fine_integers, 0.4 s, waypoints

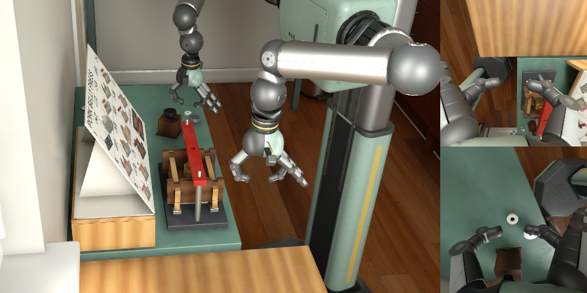R 299 -377 36, 0 0 -100, -76 65 0, 34, tips 0 -27 129, 23 100 131, 0 25 131, -23 101 130. L 413 306 222, 0 0 -100, 93 -36 0, 41, tips 0 30 129, 23 -102 129, 0 -29 131, -23 -100 131. Base. Camera 1033 1304 1078, -38 -74 -55, -91 42 6
29891,-37694,3606,-13062,28524,12,3428,0,-2704,12899,2303,10047,13112,0,2494,13064,-2303,10133,13039,41281,30575,22250,-25852,-17804,36,4148,0,3033,12902,2303,-10216,12928,0,-2885,13105,-2303,-10006,13147,0,0,0

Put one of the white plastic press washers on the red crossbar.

29977,-37537,3104,-12982,28519,-6,3463,0,-2691,12854,2303,10341,12821,0,2522,13032,-2303,10281,12897,41283,30563,22250,-25856,-17804,33,4153,0,3058,12908,2303,-10244,12903,0,-2894,13096,-2303,-10263,12891,6,-1,-3
